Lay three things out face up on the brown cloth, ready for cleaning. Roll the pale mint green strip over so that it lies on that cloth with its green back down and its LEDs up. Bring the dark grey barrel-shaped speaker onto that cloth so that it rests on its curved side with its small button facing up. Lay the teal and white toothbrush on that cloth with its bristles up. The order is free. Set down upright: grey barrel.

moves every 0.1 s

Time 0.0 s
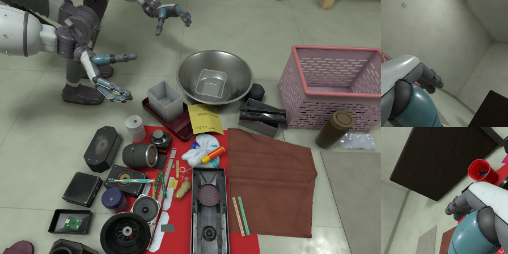C555 R452637399599510497494527404119t521486652i530630654m506630655e306573404 L481662505507517402408540500119t521513652i530370654m506370654e374600597

hold
Ri499500500m500498500
Ri497500500m500476498
Ri494500500m501446482
Ri493500499m502433454
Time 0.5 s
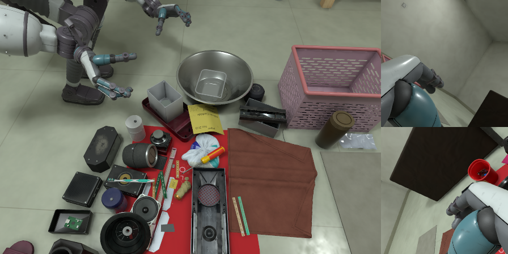C555 R452637399599510497494527404103t521486652i526629653m506589645e306573404 L481662505507517402408540500119t521513652i530370654m506370654e374600597

Rm502451448
Rm502478462
hold
Rm501498492
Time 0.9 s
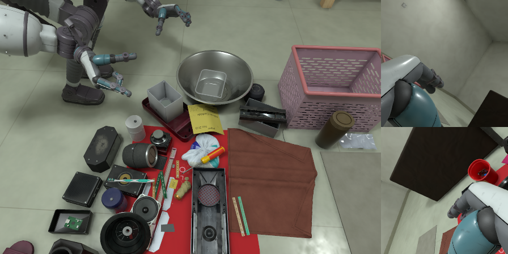C555 R452637399599510497494527404083t521486652i522625654m508554598e306573404 L481662505507517402408540500119t521513652i530370654m506370654e374600597

Ri499499500m500500494
R500500496t500503501i499496500
R499500490t500507501i500493500
R498500490t500510501i500493499
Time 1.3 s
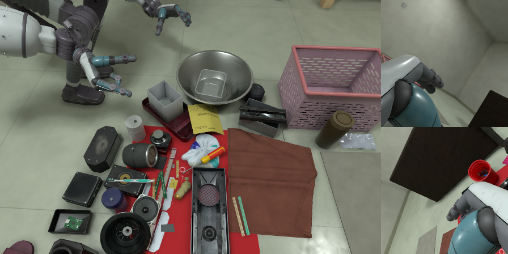C555 R452637397599510497495527404074t522491653i521617656m508554593e306573403 L481662505507517402408540500119t521513652i530370654m506370654e374600597

R499500495t500511501i500493499
Rt500510500i500493499
Rt500510500i500492500
Rt500511500i500490496
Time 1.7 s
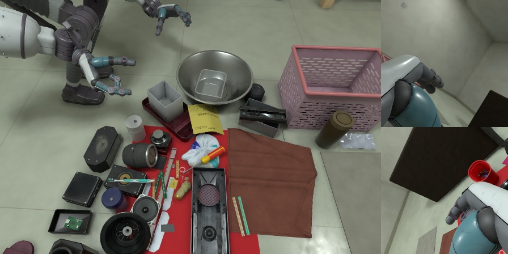C555 R452637396599510497494527404056t522504653i522608655m508554593e306572402 L481662505507517402408540500119t521513652i530370654m506370654e374600597

Rt500510499i501489491
Rt500510493i502490485
R500499500t502510486i503491484e499501499 L500499500e499502502
Rt502510483i502491490e498503498 Le498505504
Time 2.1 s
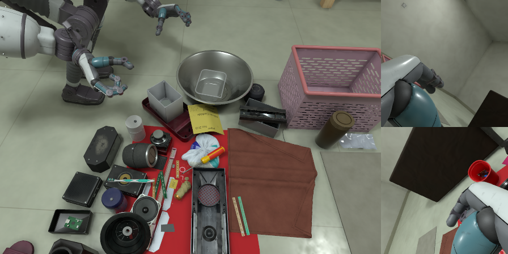C555 R452637396599511497494527404035t523519644i524593637m508554593e306573402 L481662505507517402408540500119t521513652i530370654m506370654e374600597

Rt502506487i502491496e498504498 Le497507506
Rt500507492i501490499e497505498 Le497508506
Rt500508497i501495500e497506498 Le496509507
R500499500t500510499i501495500e497507497 Le496510508
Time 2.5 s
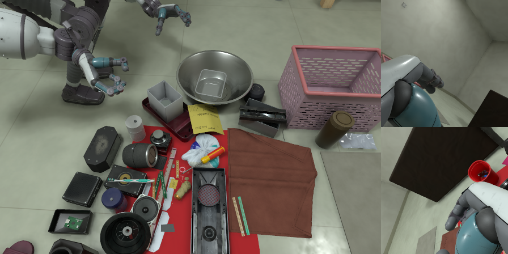C555 R452637396599511497494527404021t524528634i526583635m508554593e305575401 L481662505507517402408540500119t521513652i530370654m506370654e372604600

Rt500508500i500496500e496508497 L501498500e495512509
Rt500507500i500496500e496509497 Le495513510
Rt500498499i500498499e496509497 L500499500e495514511
Rt501502498i501494498m500500498e496509496 Le495514511
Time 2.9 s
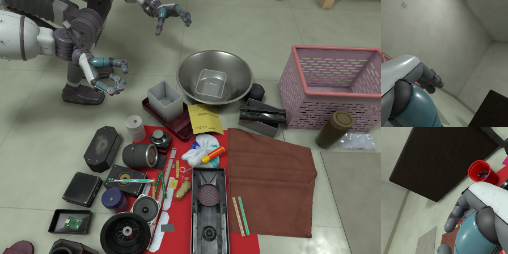C555 R452637396599511497494527404013t524533633i526579635m508554592e303578400 L481662505507517402408540500119t521513652i530370654m506370654e370609605

Rt500499500i500499500m500500501e497509496 Le496515511
Rt500503501m500500501e497509496 Le496515510
Rt500500501i500501500e497509497 Le496514510
Rt501505498i501495498m500500497e497508497 L499500500e497514510
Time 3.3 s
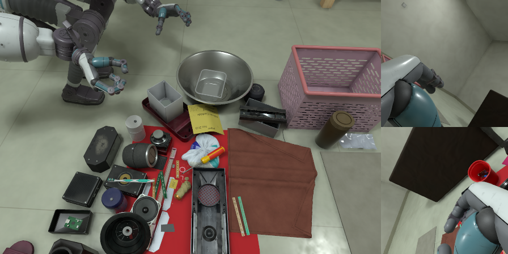C555 R452637396599511497494527404010t524535634i526578635m508554593e302582398 L481662505507517402408540500119t521513652i530370654m506370654e369615609

R499500500t500501499i500501500m500501500e497508497 Le497514510
Rt500501500i500501501m500500501e498508497 Le498514510
Rt499500501i499504501m500500502e498508497 Le498514509
Re499508497 L500500500e498514508
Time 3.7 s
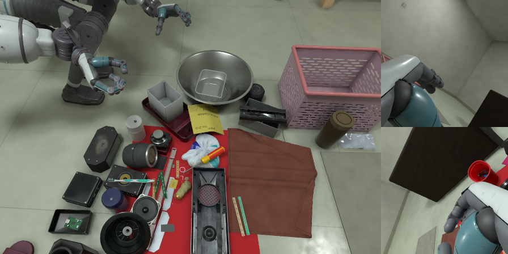C555 R452637396599511497494527404009t524537633i526578635m508554593e301585397 L481662505507517402408540500119t521513652i530370654m506370654e368621614

R500500500e499507496 Le499513508
R500501500e499506497 Le499511507
Re499505498 L500500500e499509505
Re499504499 Le500508504
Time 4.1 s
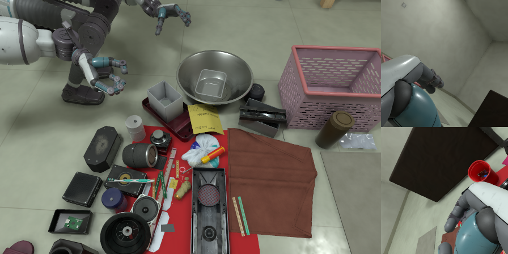C555 R452637396599511497494527404009t524537633i526579635m508554593e300588395 L481662505507517402408540500119t521513652i530370654m506370654e367626617

Re499504499 Le500506503
Re500503499 L500501500e500505502
Le500503501
hold
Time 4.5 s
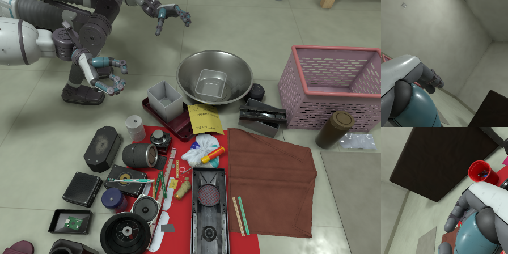C555 R452637396599511497494527404009t524537633i526579635m508554593e300588395 L481662505507517402408540500119t521513652i530370654m506370654e367628619

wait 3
R501500501500499499500
R504499503500497498500
R507497506500495497500e502501496
R509495508501493495500e502501497
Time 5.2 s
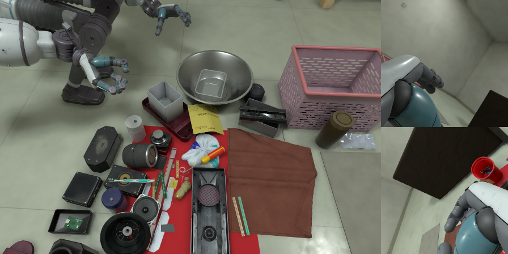C555 R453636397600508501499527404009t524537633i526579635m508554593e301589394 L481662505507517402408540500119t521513652i530370654m506370654e367628618

R511494511501491494500e503500493
R513494515501488493500e505500490
R515495519502485493500e506500489
R515497522503482494500e507499487
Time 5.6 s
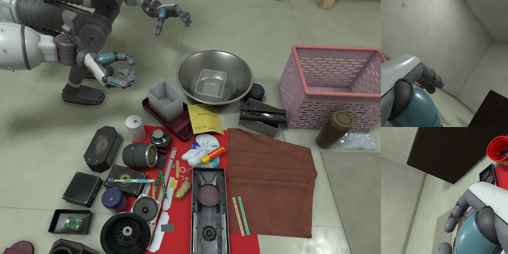C555 R459633405598497518518529406009t524537633i526579635m508554593e303589391 L481662505507517402408540500119t521513652i530370654m506370654e367628619

R513500525503480495500e508498485
R511503527504478497500e509497483
R509508529504477500500e510497482
R506515530503476504500e512497480
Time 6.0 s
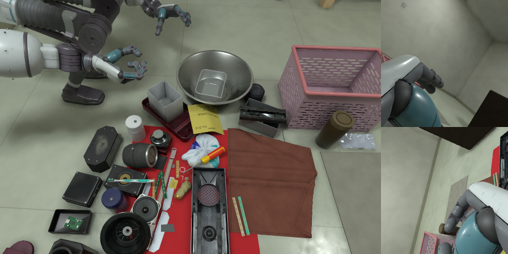C555 R464634418588491547547532418009t524537633i526579635m508554593e306589384 L481662505507517402408540500119t521513652i530370654m506370654e367628619

R502522529503476507500e513497479
R498530525502476512500e513496479
R494538520500478516500e514495478
R490545512498480519500e515495478
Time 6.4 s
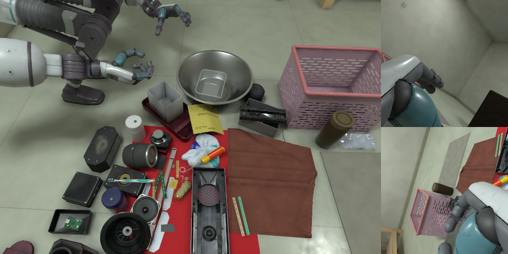C555 R463647430568500574566544439009t524537633i526579635m508554593e312588376 L481662505507517402408540500119t521513652i530370654m506370654e367628619

R487550503496484523500
R485556491493488526500e515496481
R484556480490492527500e517495479
R484555468487496527500e516496482
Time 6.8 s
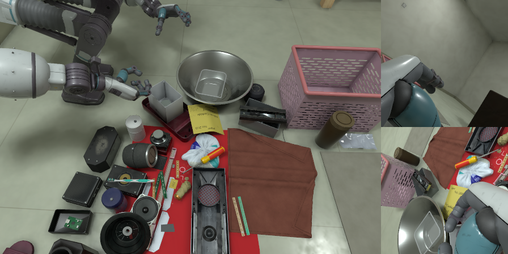C555 R456671428548527584558562447009t524537633i526579635m508554593e319587367 L481662505507517402408540500119t521513652i530370654m506370654e367628619

R485552458483500525500e514498485
R486548449480504523500e514499486
R487541442478507520500e514499487
R489533437477508517500e514499488
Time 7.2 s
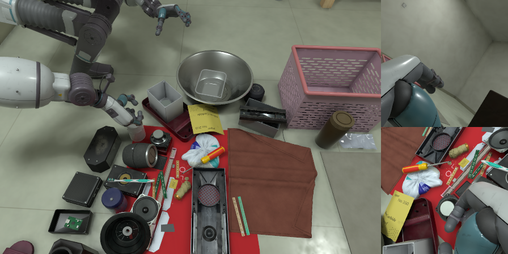C555 R448693407536561570533562429009t524537633i526579635m508554593e325585360 L481662505507517402408540500119t521513652i530370654m506370654e367628619

R492525436476509514500e515501489
R494517437475509510500e513502491
R496509441476509507500e511502493
R498502445477509505500e511503494
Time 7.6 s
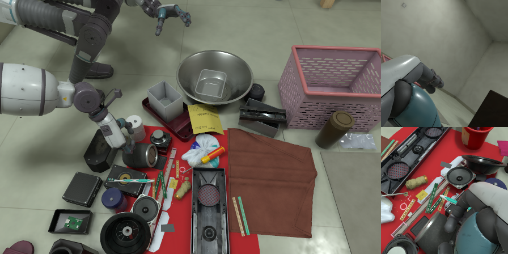C555 R445702378531586540513538408009t524537633i526579635m508554593e331584355 L481662505507517402408540500119t521513652i530370654m506370654e367628619

R500497450479508503500e510503495
R501494456481507501500e508503496
R502492462483506499500e508502496
R502491468485506499500e507503497
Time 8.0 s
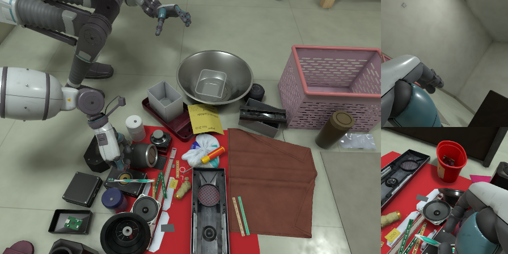C555 R445700356532594511502511401009t524537633i526579635m508554593e335584352 L481662505507517402408540500119t521513652i530370654m506370654e367628619

R502491475488505499500e506503498
R502493482491503499500e502503500
R502495488493502499500e502503500
R501497493e502502500
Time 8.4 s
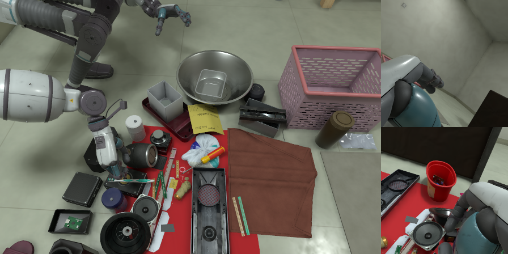C555 R446697347534594496497496400009t524537633i526579635m508554593e337585351 L481662505507517402408540500119t521513652i530370654m506370654e367628619

Re502500499
hold
hold
R499511502
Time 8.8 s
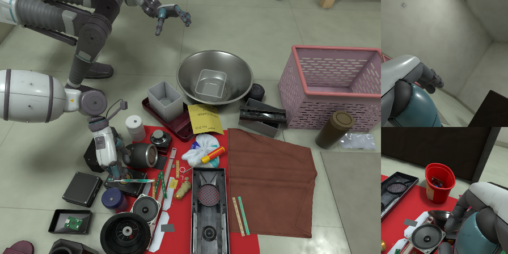C555 R446697346534594495497495400009t524537633i526579635m508554593e337585351 L481662505507517402408540500119t521513652i530370654m506370654e367628619

R499524503e501518509
R498535504e502525513
R498541505499499499500e503529516
R498543505e503530518
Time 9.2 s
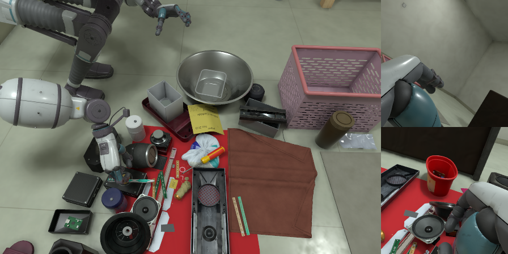C555 R445710348534594494497495400009t524537633i526579635m508554593e338595356 L481662505507517402408540500119t521513652i530370654m506370654e367628619

R498542505500499500500e504529518
R498535504e504523515
R498526504e503517511
R499513502
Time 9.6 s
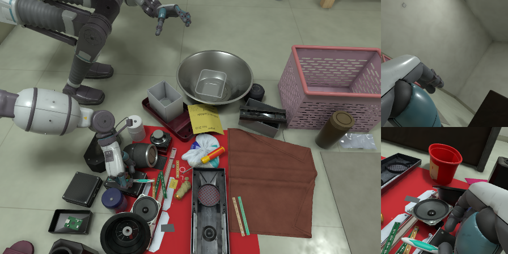C555 R445726350534594494498494400009t524537633i526579635m508554593e340605363 L481662505507517402408540500119t521513652i530370654m506370654e367628619

R500504501
hold
hold
R499506500
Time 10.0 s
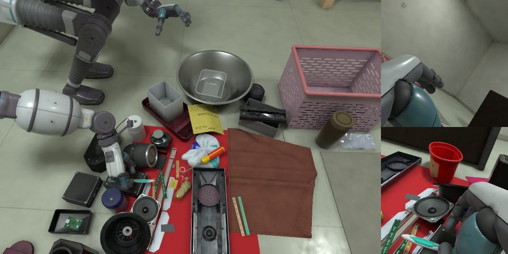C555 R445727350534594494498495400009t524537633i526579635m508554593e340606363 L481662505507517402408540500119t521513652i530370654m506370654e367628619

R500512500
R500513500
R501511499
R500507500501500500500
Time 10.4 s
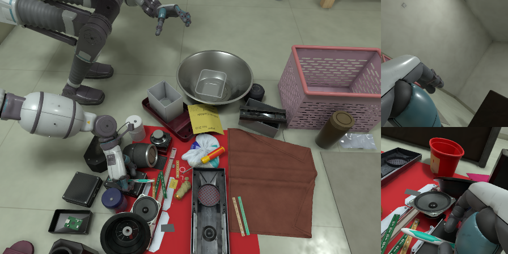C555 R445732350534594495498495400009t524537633i526579635m508554593e341610366 L481662505507517402408540500119t521513652i530370654m506370654e367628619

hold
hold
hold
R500502499
R500504499
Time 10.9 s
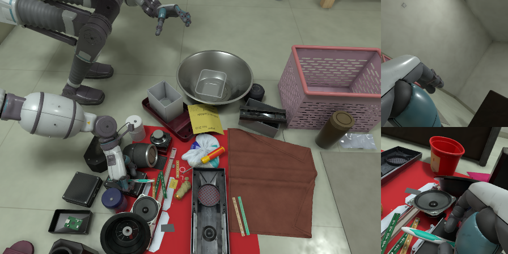C555 R445733350534594495498496400009t524537633i526579635m508554593e341610366 L481662505507517402408540500119t521513652i530370654m506370654e367628619

R500506500
R500506500e503502500
R500505500
R500505500
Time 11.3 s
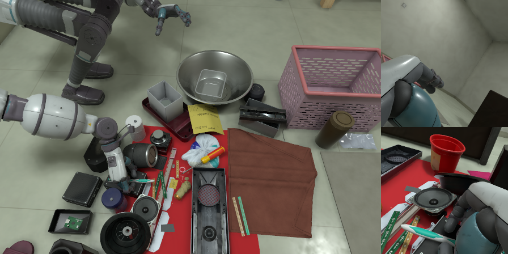C555 R445735349534594495498495400009t524537633i526579635m508554593e342611366 L481662505507517402408540500119t521513652i530370654m506370654e367628619

R499506501
R500505500
R500500500t500500501
hold
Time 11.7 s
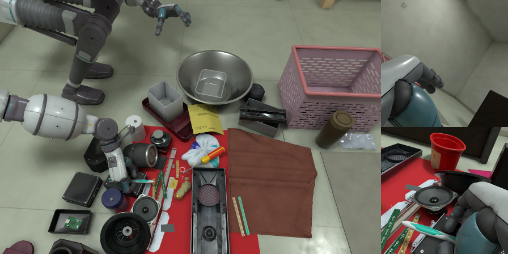C555 R445736350534594495498496400008t524538633i526579635m508554593e342612367 L481662505507517402408540500119t521513652i530370654m506370654e367628619

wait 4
Rt500501500i500499500
Rt500504500i500496500
hold
Rt500504500i501496500
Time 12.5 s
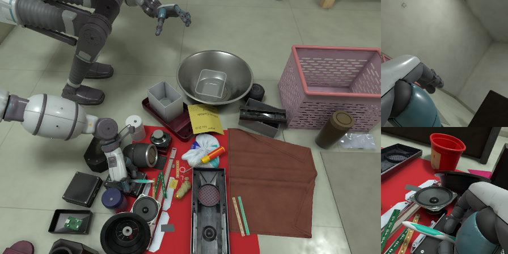C555 R445736350534594495498496400004t524541633i526576635m508554593e342612367 L481662505507517402408540500119t521513652i530370654m506370654e367628619

Ri501496500
Rt500502500i501496500
Rt500503500i500496500
Rt500500499i500499499m500500499
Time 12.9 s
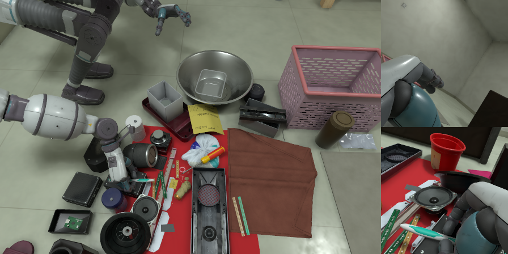C555 R445736350534594495498496400000t524543633i527573636m508554593e342612367 L481662505507517402408540500119t521513652i530370654m506370654e367628619

Rt500502498i500498498m500500496
hold
Rt500501500i500499500m500500496
R500500500i500499500m500500496
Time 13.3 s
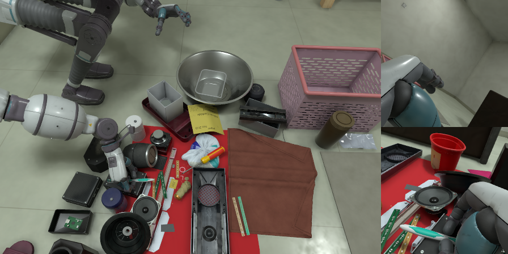C555 R445736350534594495498496400000t524543632i527573635m509555588e342612367 L481662505507517402408540500119t521513652i530370654m506370654e367628619

Rm500500496
R500501500m500500497
Ri500498500
hold
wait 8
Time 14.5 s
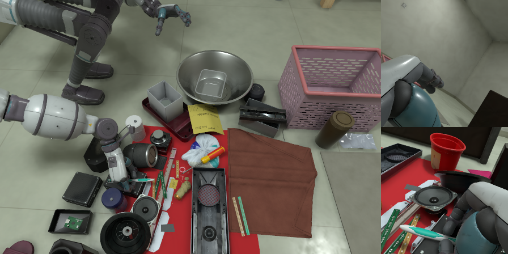C555 R445736350534594495498496400001t524543633i527572635m509555585e342612367 L481662505507517402408540500119t521513652i530370654m506370654e367628619

R500492500
R500482500t500502500i500498499
R502470500e495481486
R505461500e497477482
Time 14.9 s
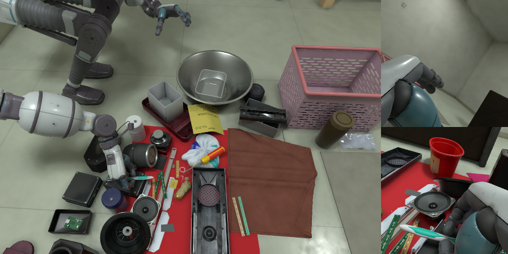C555 R445729350534594495498495400000t524543633i527572635m509555585e340607364 L481662505507517402408540500119t521513652i530370654m506370654e367628619

R511457502e500478482
R520458505t500503499i500497499m500500499e506485485
R536469512500501500500m500500498e517504493
R549481518500502500500t501504498i501496498m500501497e528524502
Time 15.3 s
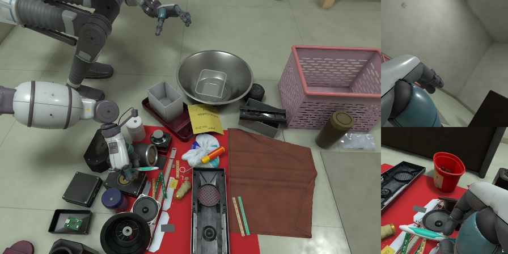C555 R454712352534594495498495400000t524543633i527572635m509555584e343602358 L481662505507517402408540500119t521513652i530370654m506370654e367628619

R557492522500503500500m500500497e537538510
R560498523t501503499i501497499m500501498e542543516
R562501523500502500500t500502499i500498499m501500500e545544520
R561501523500502500500t500502500m500500502e548542522
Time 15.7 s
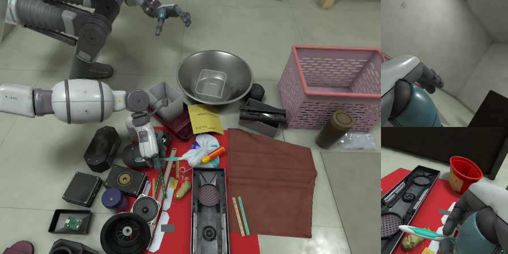C555 R480710362534594493494495400000t524543633i527572635m509555581e360620364 L481662505507517402408540500119t521513652i530370654m506370654e367628619

R561501524500502500500e550538524
R561501524500503500500e552534526
R561501523m500500501e554530527
R560501523500502500500t501503499e555526528
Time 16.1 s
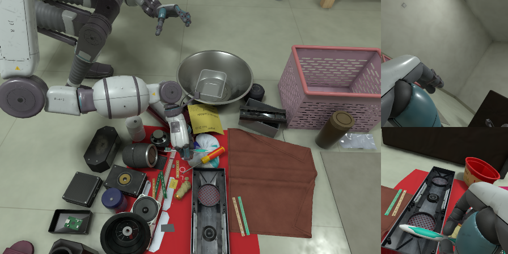C555 R506711371533594492490495401000t524543634i527572635m509555583e383635375 L481662505507517402408540500119t521513652i530370654m506370654e367628619

R560500524500502500500t501504498i501497498m500500499e556522529
R560500524501502500500i501496498m500500498e558517530
R561501523500503499500m500500497e558513531
R561501523500503499500t501504498i501495498m500501497e559509532
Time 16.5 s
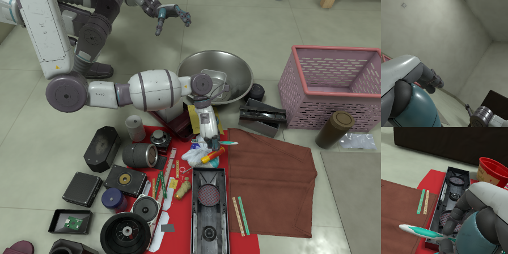C555 R533712381533594491486495401000t524543633i527572635m509555582e409643388 L481662505507517402408540500119t521513652i530370654m506370654e367628619

R560501524500502500500e560505533
R560501523500502500500t500505498e560500533
R558504523500502499500m500500499e559495534
R554510521500502499500e556491535
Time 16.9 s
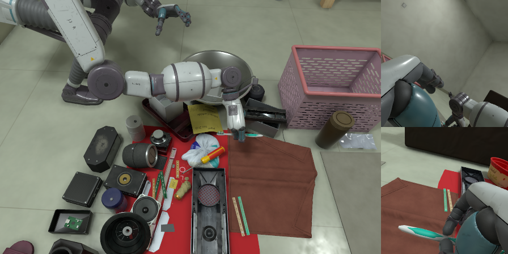C555 R560713391532594490483495402000t524543633i527572635m509556580e436643403 L481662505507517402408540500119t521513652i530370654m506370654e367628619

R544520517e549490533
R534530513500501500500e542489530
R521537507
R511539502
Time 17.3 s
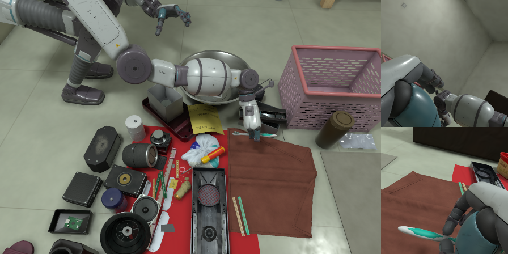C555 R576724397532594489481495402000t524544633i527572635m509556579e456638416 L481662505507517402408540500119t521513652i530370654m506370654e367628619

R503540500
R502539500
R500534499
R499526499
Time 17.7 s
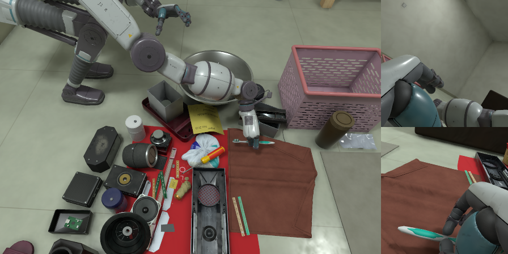C555 R578740397532594489481495402000t524544633i527572635m509556579e467633426 L481662505507517402408540500119t521513652i530370654m506370654e367628619

R498515499
hold
Rt501504499i500496498
Rt501502500i500498499m500500501
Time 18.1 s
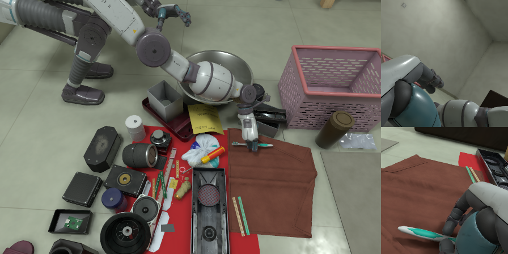C555 R577744397533594489481495402000t524544633i527572635m509556579e470632428 L481662505507517402408540500119t521513652i530370654m506370654e367628619

Rm500499503
R499502499500502500500t501502499m500499504
R498504499500504500500m500499504
R498505499500505500500
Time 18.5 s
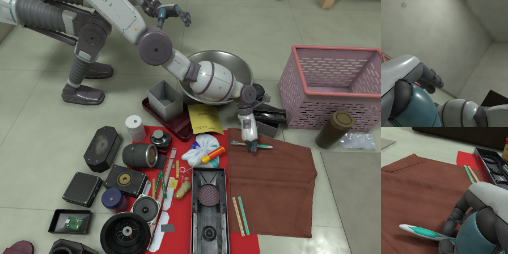C555 R577745396532594488478495403000t524543633i527572635m509555583e472630430 L481662505507517402408540500119t521513652i530370654m506370654e367628619

R497505499500504500500
R498505499500503500500
R499505500
R500503501t501503499e519483514
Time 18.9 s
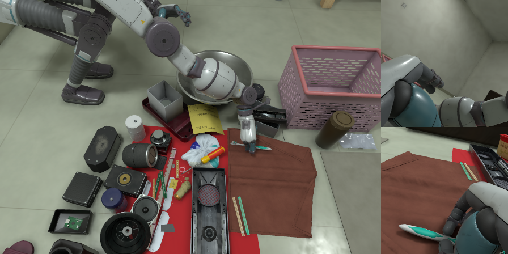C555 R576747396532594487474495404000t524543633i527572635m509555584e478625434 L481662505507517402408540500119t521513652i530370654m506370654e367628619

R499502499t501502499e522479516
R500501500m500500501e511489508
Rt500503499e493506495
R498502500e488511492
